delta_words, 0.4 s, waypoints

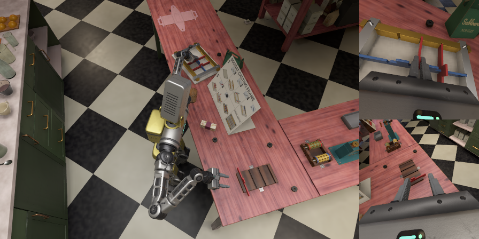R 225 1331 336, 85 53 -4, -4 0 -100, 46. L 103 1537 1507, 68 61 41, 51 0 -86, 5. Base. Camera 2547, -3 87 49, 100 3 0

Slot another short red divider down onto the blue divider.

R left 1 down 1 away 1 L down 4 tipaway 0 close 5 B500500500
